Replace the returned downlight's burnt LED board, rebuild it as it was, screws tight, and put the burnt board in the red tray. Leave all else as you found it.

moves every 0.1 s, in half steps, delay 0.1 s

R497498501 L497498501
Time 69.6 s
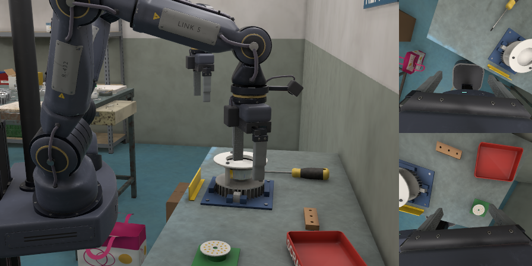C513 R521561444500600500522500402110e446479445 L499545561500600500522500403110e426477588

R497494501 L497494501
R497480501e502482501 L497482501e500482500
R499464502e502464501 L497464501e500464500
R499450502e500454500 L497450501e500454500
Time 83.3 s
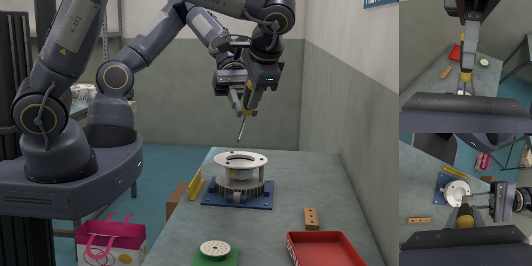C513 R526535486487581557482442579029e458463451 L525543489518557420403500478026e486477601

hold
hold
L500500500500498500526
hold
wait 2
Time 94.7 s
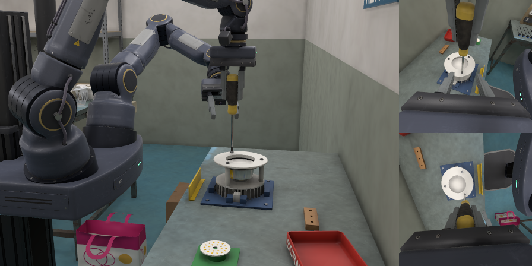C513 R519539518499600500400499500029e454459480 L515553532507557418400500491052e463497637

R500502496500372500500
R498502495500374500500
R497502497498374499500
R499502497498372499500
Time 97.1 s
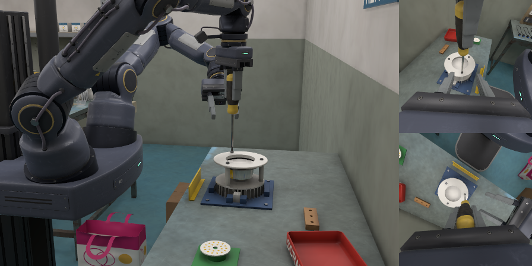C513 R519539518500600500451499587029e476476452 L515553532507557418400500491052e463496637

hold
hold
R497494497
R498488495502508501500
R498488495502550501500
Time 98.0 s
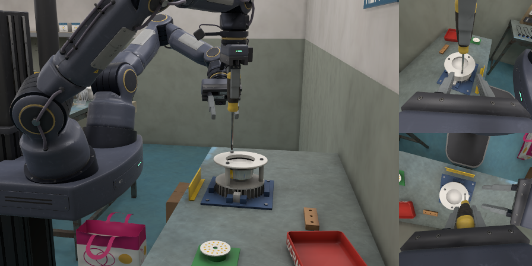C513 R519537518500600501498499600029e473473454 L515553532507557418400500491052e463496637

R498498499500626500500
R498498499502624501500
R498498499502626501500
R497498497500624500500
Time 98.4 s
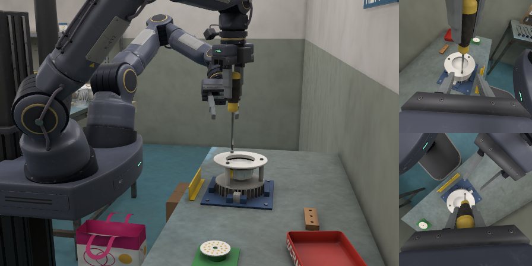C513 R519537518501600501577499563029e469469457 L515553532507557418400500491052e463496637

R497498497500624500500
R497498497501626498500
R498498499501624498500
R498496499500624500500
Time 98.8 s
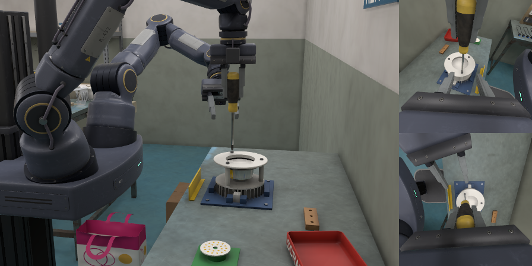C513 R519537518502600500598498479029e464465462 L515553532507557418400500491052e463496637

R496498498502624501500
R497498497502624501500e489492519
R496500498501626498500
R496498498500626500500
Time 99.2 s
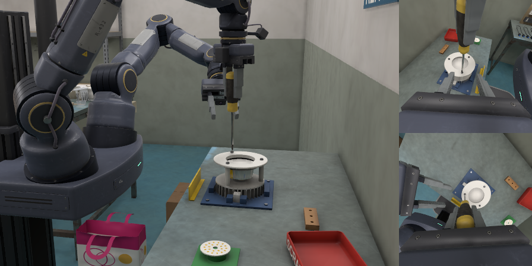C513 R519537518501600499545499411029e461462467 L515553532507557418400500491052e463496637

R496498498500626500500
R497498497501624498500
R498500499501624498500
R496498498503626499500
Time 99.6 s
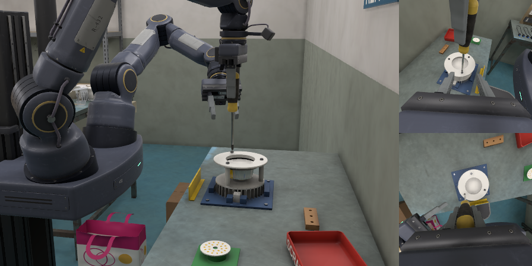C513 R519537518500600498458498409029e458460472 L515553532507557418400500491052e463496637

R496498498502624501500
R497498497500626500500
R498498499500626500500
R498498499501626498500
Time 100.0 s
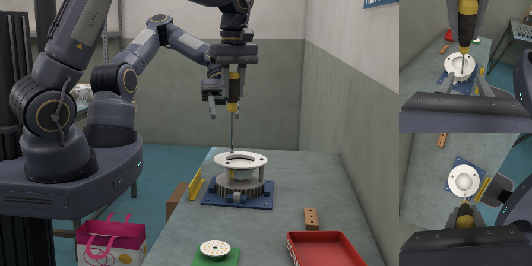C513 R519537518499600499403499476029e455459477 L515553532507557418400500491052e463496637

R498498499501626498500
R498498499500626500500
R496500498500616500500
R496506498500574500500e484502534
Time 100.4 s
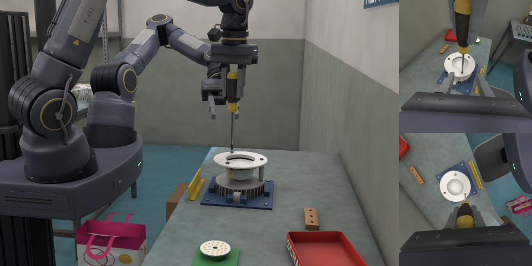C513 R519537518499600500421499562029e451458484 L515553532507557418400500491052e463496637

R496512498501522498500e490504531
R498510499500456500500e499502511
R499504497500404500500
R499504497500378500500
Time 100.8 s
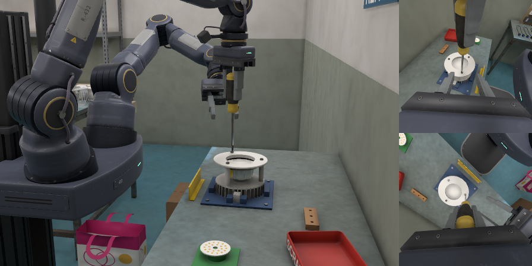C513 R519538518499600500436499577029e449459489 L515553532507557418400500491052e463496637

R497504497500372500500
R497504497499372502500
R495504496499374502500
R495504496497372501500
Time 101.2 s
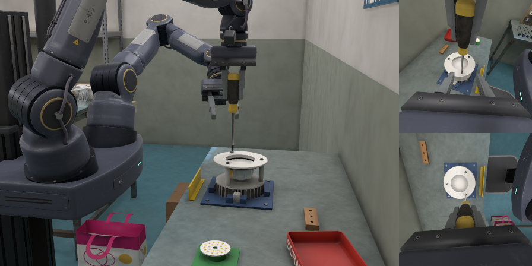C513 R519538518500600500400500500029e452459482 L515553532507557418400500491052e463496637

R495504496497372501500
R495504496497372503500
R495504496497374503500
R497502497497372503500
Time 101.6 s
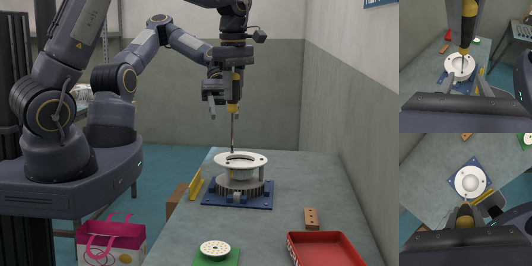C513 R519539518501600499438500421029e455459476 L515553532507557418400500491052e463496637

R496500498497374503500
R497500497497374501500
R498500495497376501500
R498500495497374501500
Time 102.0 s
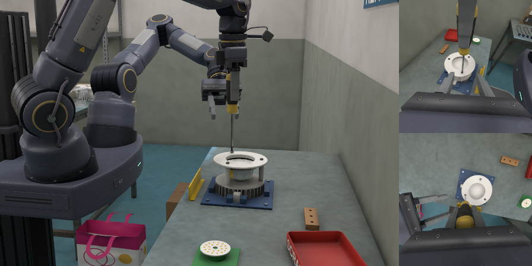C513 R519539518502600499523499403029e458461471 L515553532507557418400500491052e463496637

R498500495496376500500
R498500495496376498500
R498500495496376498500
R500500496496374498500
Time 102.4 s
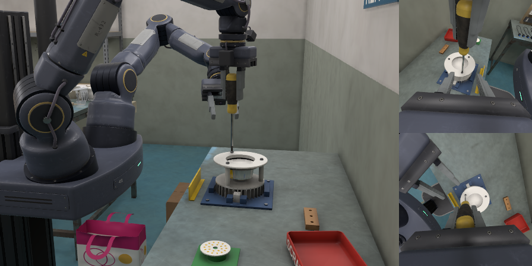C513 R519539518501600501590499457029e462463465 L515553532507557418400500491052e463496637

R500500496496376498500
R500500496497376497500
R500500496497376497500
R501500498497372497500
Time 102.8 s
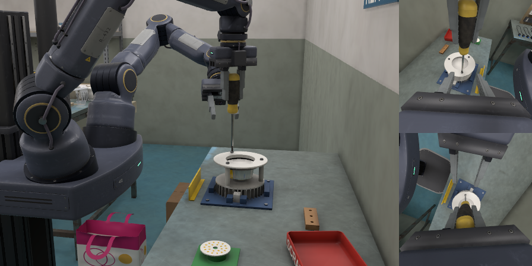C513 R519539518500600502590499544029e466466460 L515553532507557418400500491052e463496637

R501500498499374497500
R501500498499374497500
R501500498502376496500
R500500500502374496500e528532473
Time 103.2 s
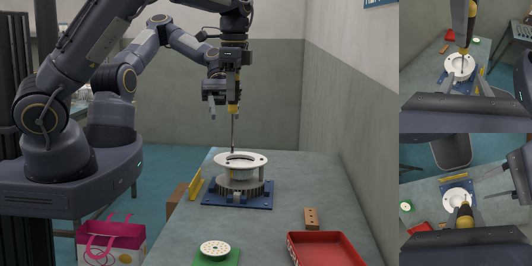C513 R518539518499600501521500598029e470470457 L515553532507557418400500491052e463496637

R500500500502380496500
R500498500501426498500
R500498500503472499500
hold
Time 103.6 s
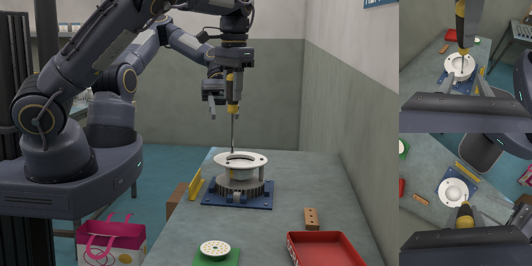C513 R519539518499600500447499585029e475475453 L515553532507557418400500491052e463497637

hold
R497488501
R497480501502508496500
R498478499501550498500
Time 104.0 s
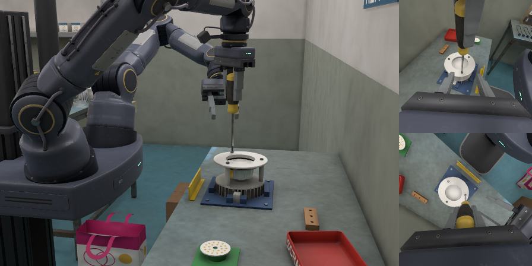C513 R519538518499600500446499584029e475475453 L515553532507557418400500491052e463497637

R498482499502596501500
R498488499502620501500
R496494498500624500500
R496498498500624500500
